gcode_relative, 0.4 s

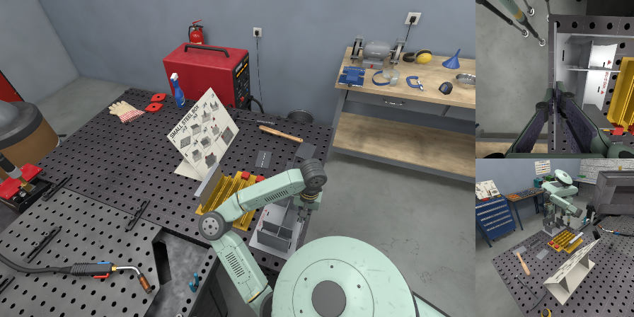R 364 -318 146, 0 -1 -100, 93 36 0, 3. Base. Camera 157 178 1001, 50 -47 -72, -73 -68 -7

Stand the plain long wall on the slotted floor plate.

G91 G1 X17.6 Y6.9 Z-25.1 A0.1 B0.2 C-0.8 S0.0
